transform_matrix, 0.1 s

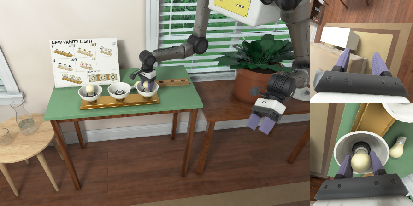R 401 -212 111, 0 0 -100, 31 -95 0, 46. L 307 453 302, 70 26 -67, -20 -83 -53, 57. Base. Camera 923 765 874, -39 -67 -63, -87 49 2
right matrix: 0.952 0.306 0.000 0.401 0.306 -0.952 0.005 -0.212 0.001 -0.005 -1.000 0.111; gripper: 0.046
left matrix: 0.688 -0.202 0.697 0.307 -0.502 -0.826 0.256 0.453 0.524 -0.526 -0.670 0.302; gripper: 0.057
base: 0.000 0.000 0.000

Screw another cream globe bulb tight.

right matrix: 0.952 0.305 0.000 0.402 0.305 -0.952 0.004 -0.213 0.001 -0.004 -1.000 0.111; gripper: 0.057
left matrix: 0.688 -0.202 0.697 0.307 -0.502 -0.826 0.256 0.452 0.524 -0.526 -0.670 0.302
